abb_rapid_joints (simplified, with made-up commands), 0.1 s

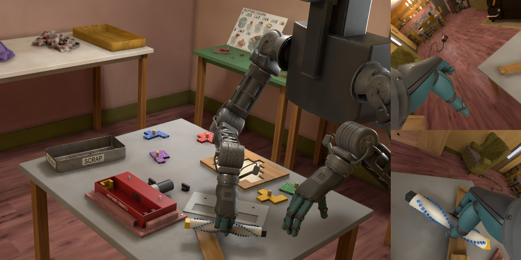R joints 31 5 -56 89 24 -71 3, 471 111 48, 0 -11 -99, 58 81 -8, 30, tips 15 3 124, 17 52 126, 6 44 75, -10 40 66. L joints 7 43 16 122 45 -94 11, 479 417 263, 0 0 -100, -100 0 0, 96, tips 15 12 123, 21 -106 124, 4 -106 125, -13 -107 122. Torso joints 478. Base. Camera 1324 1178 947, -51 -76 -39, -84 54 6
T_ROB_R: MoveAbsJ [31.4,4.7,-56.4,89.0,23.8,-70.5,2.7], v10, fine, tool0;
T_ROB_R: g_MoveTo 29.7;
T_ROB_R: Set_thumb [15.0,2.9,124.2];
T_ROB_R: Set_index [16.6,51.5,125.7];
T_ROB_R: Set_middle [6.2,43.6,74.5];
T_ROB_R: Set_ring [-10.2,40.1,66.1];
T_ROB_L: MoveAbsJ [7.0,42.9,16.5,122.0,45.2,-94.1,10.7], v10, fine, tool0;
T_ROB_L: g_MoveTo 96.0;
T_ROB_L: Set_thumb [15.1,12.0,123.1];
T_ROB_L: Set_index [21.1,-105.7,124.2];
T_ROB_L: Set_middle [4.0,-106.2,125.3];
T_ROB_L: Set_ring [-12.5,-106.9,121.5];
Set_torso [477.7];
Set_base [0.0,0.0,0.0];

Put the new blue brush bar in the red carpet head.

T_ROB_R: MoveAbsJ [33.4,4.9,-55.9,92.1,25.3,-74.5,3.9], v150, fine, tool0;
T_ROB_R: g_MoveTo 29.9;
T_ROB_R: Set_thumb [17.0,-0.1,124.2];
T_ROB_R: Set_index [17.3,47.1,124.6];
T_ROB_R: Set_middle [6.1,43.3,74.6];
T_ROB_R: Set_ring [-10.2,40.1,66.0];
T_ROB_L: MoveAbsJ [7.1,43.0,16.4,122.0,45.2,-94.2,10.7], v10, fine, tool0;
